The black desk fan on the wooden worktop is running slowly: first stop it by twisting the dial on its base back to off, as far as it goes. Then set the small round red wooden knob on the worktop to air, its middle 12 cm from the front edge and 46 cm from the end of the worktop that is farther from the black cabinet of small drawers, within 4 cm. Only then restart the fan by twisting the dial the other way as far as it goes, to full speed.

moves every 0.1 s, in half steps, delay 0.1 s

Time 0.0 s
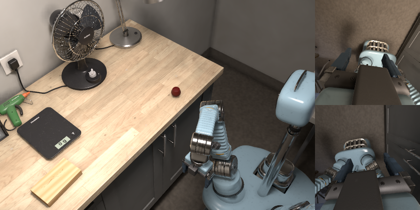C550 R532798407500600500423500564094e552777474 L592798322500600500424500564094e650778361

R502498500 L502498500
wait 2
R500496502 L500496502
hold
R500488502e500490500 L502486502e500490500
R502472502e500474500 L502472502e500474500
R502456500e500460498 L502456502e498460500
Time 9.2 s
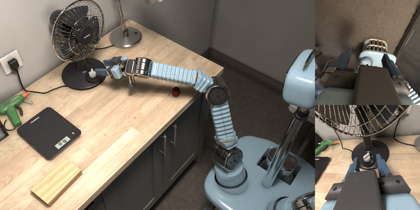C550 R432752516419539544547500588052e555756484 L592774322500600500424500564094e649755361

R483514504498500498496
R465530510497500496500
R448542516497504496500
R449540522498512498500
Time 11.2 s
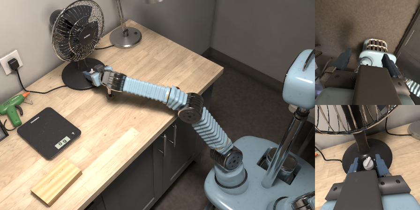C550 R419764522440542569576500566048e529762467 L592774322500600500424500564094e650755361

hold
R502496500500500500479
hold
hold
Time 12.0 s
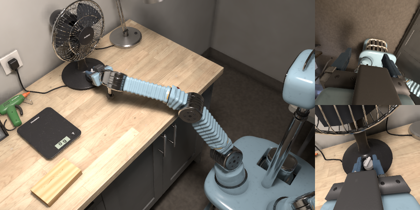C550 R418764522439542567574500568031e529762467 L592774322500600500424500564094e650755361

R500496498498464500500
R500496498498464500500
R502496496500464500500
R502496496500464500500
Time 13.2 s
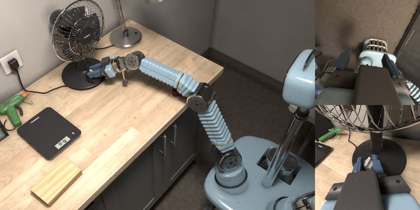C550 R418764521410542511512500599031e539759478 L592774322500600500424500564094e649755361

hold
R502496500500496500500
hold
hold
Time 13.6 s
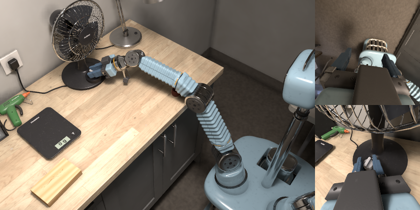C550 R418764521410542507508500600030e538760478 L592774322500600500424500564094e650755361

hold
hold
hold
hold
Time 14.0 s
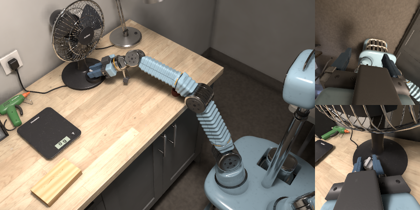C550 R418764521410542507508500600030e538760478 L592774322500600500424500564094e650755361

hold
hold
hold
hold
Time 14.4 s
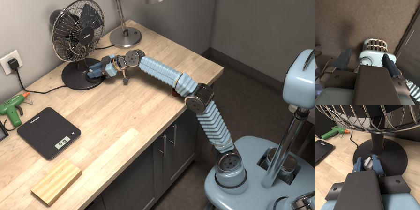C550 R418764521410542507508500600030e538760478 L592774322500600500424500564094e650755361

hold
hold
hold
hold
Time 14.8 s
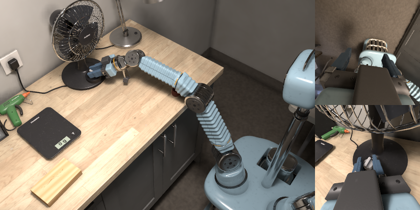C550 R418764521410542507508500600030e538760478 L592774322500600500424500564094e650755361

hold
hold
hold
hold
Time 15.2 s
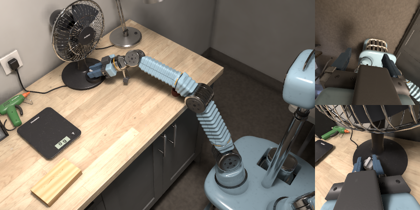C550 R418764521410542507508500600030e538760478 L592774322500600500424500564094e650755361

hold
hold
hold
hold
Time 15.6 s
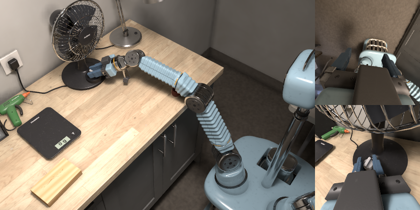C550 R418764521410542507508500600030e538760478 L592774322500600500424500564094e650755361

hold
hold
hold
hold
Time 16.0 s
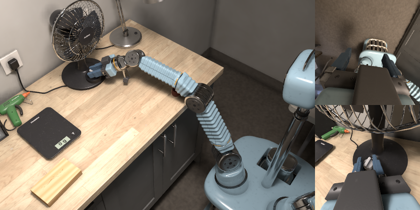C550 R418764521410542507508500600030e538760478 L592774322500600500424500564094e650755361

hold
R504496501500498500540
R504496501500498500540
R502496500500498500535
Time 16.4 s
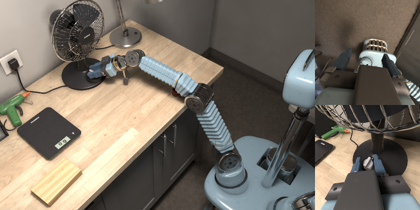C550 R418764521410543507507500600044e538760478 L592774322500600500424500564094e650755361

hold
hold
R504496499
hold
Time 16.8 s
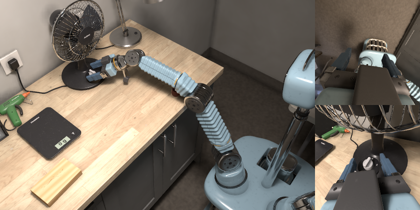C550 R418764521410543506507500600072e537760478 L592774322500600500424500564094e650755361

R518486498500500498500
R543468495499500494500
R574458491498498488500
R599460484498498484500
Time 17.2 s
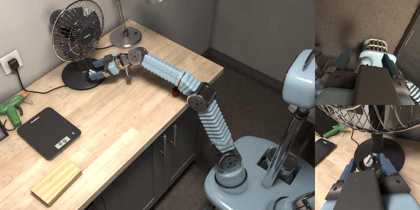C550 R423760520411545506507500600072e540759479 L592774322500600500424500564094e650755361

R611470480499496480500
R620476475499496478500
R620486475499496478500
R620490473499496478500
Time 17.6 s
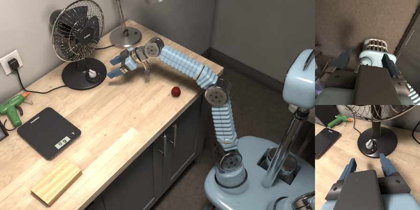C550 R445755516418557504504500600072e557755483 L592774322500600500424500564094e649755361

R623492471499496478500
R621494471499496478500
R623496471499496476500
R625498471499496476500
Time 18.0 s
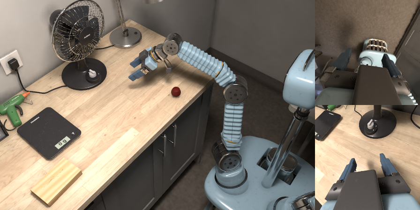C550 R469754510427568502502500600072e574754484 L592774322500600500424500564094e649755361

R621500471499496476500
R623500471499496476500
R621500471499496478500
R619500471499498478500
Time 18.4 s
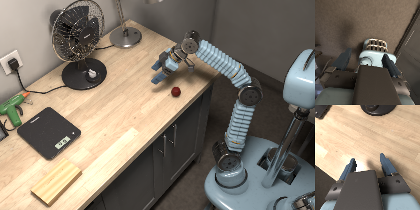C550 R493754505438578500500500600072e588754482 L592774322500600500424500564094e649755361

R608502471499498480500
R596502476500496482500
R581502480500496484500
R567500484500498486500
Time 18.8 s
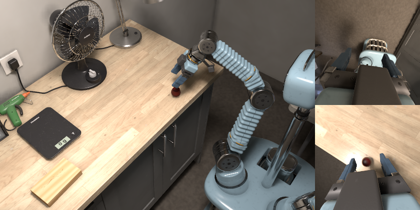C550 R514755500448585500498499600072e600757479 L592774322500600500424500564094e649755361

R544498489499498490500
R521498495
hold
hold
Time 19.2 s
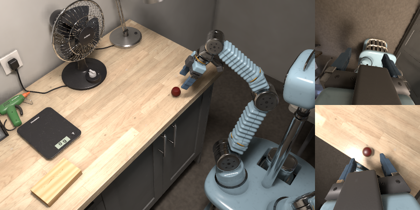C550 R521755498453588499497500600072e604758478 L592774322500600500424500564094e649755361

hold
hold
R502498502
R500498502
R500498502
R500498502
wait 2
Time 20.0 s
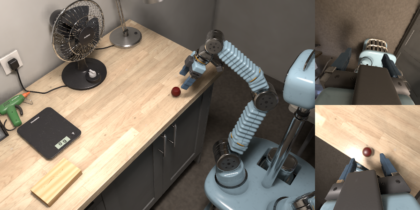C550 R521755498453588499497500600072e603757478 L592774322500600500424500564094e649755361

R490522501
R480546499
R476558499
R476556501
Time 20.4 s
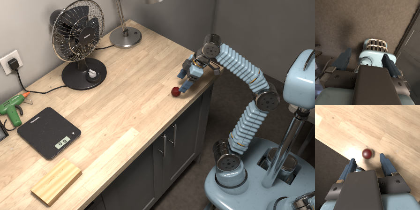C550 R518762498453588499497500600072e605758478 L592774322500600500424500564094e649755361

R478550501
R482542500
R486530498
R492520501
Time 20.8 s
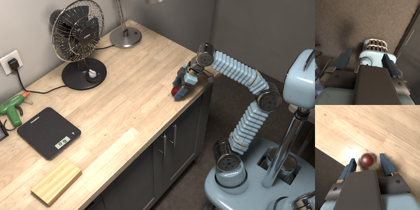C550 R513772498453588499497500600072e607759479 L592774322500600500424500564094e649755361

R496510501
hold
hold
hold
R502498500500500500464
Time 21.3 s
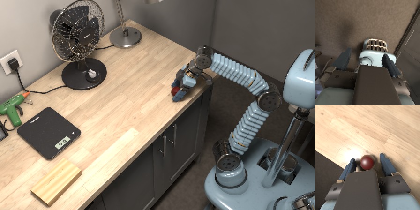C550 R512774497453588499497500600072e608760479 L592774322500600500424500564094e649755361

hold
hold
hold
hold
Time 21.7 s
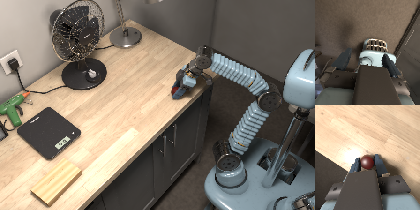C550 R513774497453588499497500600042e608760479 L592774322500600500424500564094e649755361

hold
R496484499500500500492
R487460492
R469448478500502500500
R444448461
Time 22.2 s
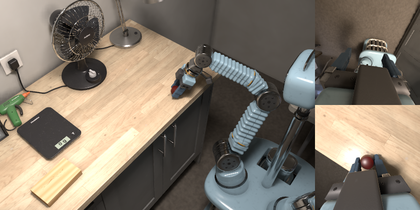C550 R511771497453588499497500600042e606759479 L592774322500600500424500564094e649755361

R422462448
R411476440498502502500
R407490438
R411500440500502502500
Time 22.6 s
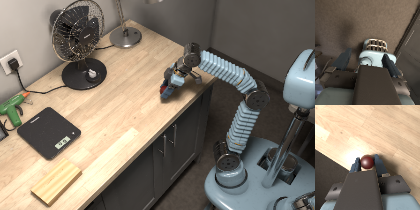C550 R497763487453589500499500600042e591754477 L592774322500600500424500564094e650755361

R418512445500502500500
R431522453
R448530465500502502500
R465536475
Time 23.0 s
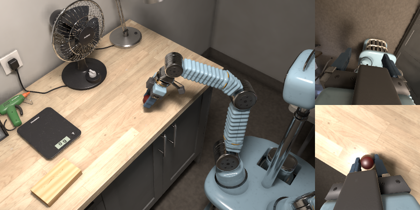C550 R481766476454589500500500600042e578751475 L592774322500600500424500564094e649755361

R482534486
R493528495
R500518500
hold
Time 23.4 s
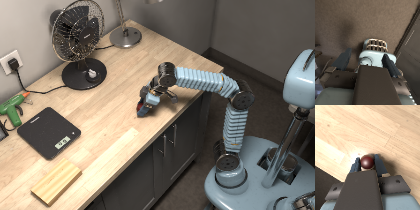C550 R475773472453588501501500600042e577751475 L592774322500600500424500564094e650755361

hold
hold
R502498500500500500518
hold
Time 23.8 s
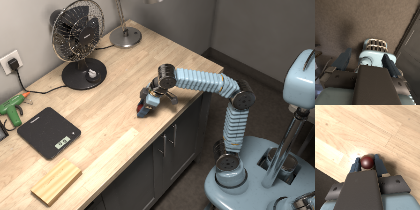C550 R475774472453588501501500600042e578751475 L592774322500600500424500564094e649755361

hold
hold
R502492500
R508466501
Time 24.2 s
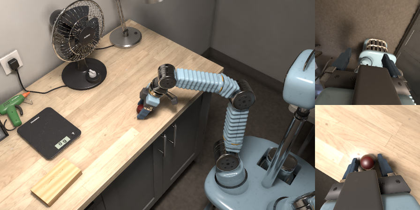C550 R475774472453588501501500600060e578751475 L592774322500600500424500564094e649755361

R511436505500500502500
R501412520499500508500
R485406538500498514500
R460424561499496524500
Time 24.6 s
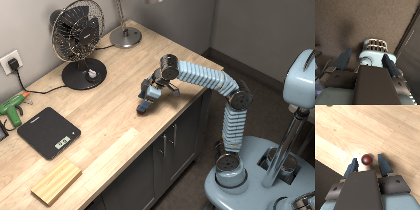C550 R476761474450587500501500600060e575751475 L592774322500600500424500564094e650755361

R438448577500496530500
R422472589500496534500
R416486590499496536500
R418492590499496536500e476504513
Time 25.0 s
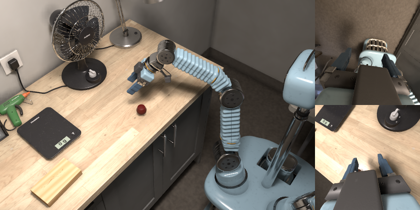C550 R463752490434575498497501600060e568752478 L592774322500600500424500564094e650755361

R420496589499496536500e472506513
R420498589499498536500
R424500587499498536500
R432502578500498532500
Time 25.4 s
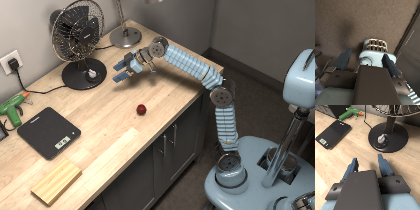C550 R446752507418557495494501600060e561753481 L592774322500600500424500564094e650755361

R441502569498498528500
R453502556499500522500
R464500546500500518500
R480498528500500512500
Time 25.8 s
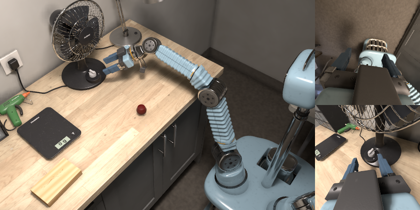C550 R435753519410543493492500600060e551756482 L592774322500600500424500564094e650755361

hold
hold
hold
hold
hold
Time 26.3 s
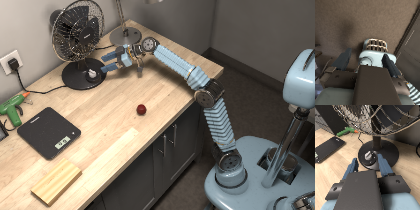C550 R433753521408539493492500600060e548757482 L592774322500600500424500564094e650755361

hold
R504494499
hold
hold
R504496501
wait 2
R482510500500498502488
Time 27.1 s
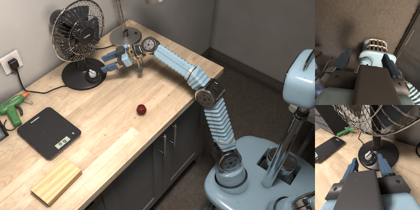C550 R433753521408539493492500600060e549757482 L592774322500600500424500564094e650755361

R462524497500496502500
R450534496500494502500
R456530496499494504500
R462526499
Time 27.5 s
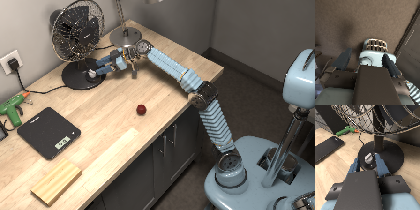C550 R426758521408538490489500599048e542759480 L592774322500600500424500564094e650755361

R468520500500496502500
R474514499
R482512500500498502500
R492504499
